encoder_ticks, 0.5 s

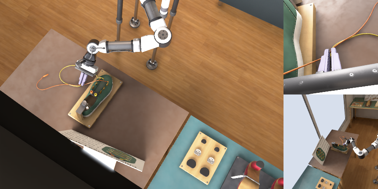R joints -58 82 102 117 145 66 -74, 817 -4 18, 69 3 -72, 3 -100 -2, 6. Torso joints 628. Base. Camera 1322 504 1699, -34 -10 -93, -48 87 8
1390,2984,3212,3378,3696,2803,1210,6,628,0,0,2048

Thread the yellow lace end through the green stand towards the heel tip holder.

1366,3005,3187,3435,3670,2836,1205,0,628,0,0,2048
